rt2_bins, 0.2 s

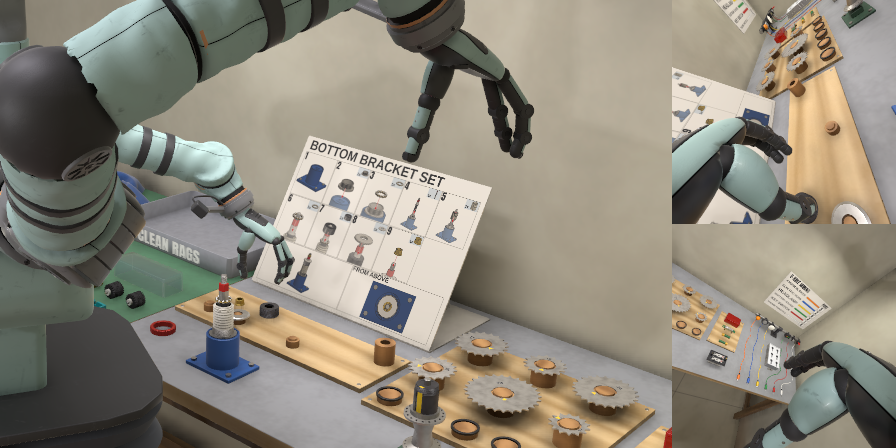R 331 -429 588, 0 0 -100, 100 0 0, 81, tips 13 -10 103, 18 89 104, 3 90 105. L 476 425 102, -3 -5 -100, -83 56 0, 49, tips 13 -8 105, 20 -69 105, 5 -70 105. Base. Camera -165 -1240 858, 40 85 -35, 91 -41 5

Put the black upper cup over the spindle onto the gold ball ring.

0 128 128 128 128 128 128 0 128 128 128 128 128 128 128 128 128 140 141 112 133 125 127 124 128 125 128 128 129 128 128 130 128 128 128 128
